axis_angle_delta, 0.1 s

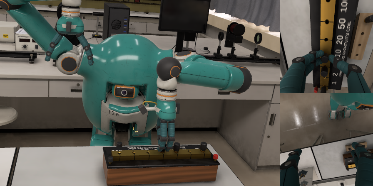R 308 -209 293, 0 0 -100, 0 100 0, 126, tips 0 -75 146, 12 74 147, -12 74 147. L 552 113 109, 6 2 -100, -98 -17 -6, 12, tips 0 14 145, 12 -14 146, -12 -15 146. Base. Camera 1522 -33 603, -94 6 -32, 3 100 9

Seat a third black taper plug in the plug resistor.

right position: 0.0 0.0 0.0
left position: 0.0 0.0 0.8; rotation: 0.24 0.97 0.00 0.1; gripper: 1.7; thumb: 0.0 0.3 0.0; index: 0.0 -0.4 0.0; middle: 0.0 -0.3 0.0
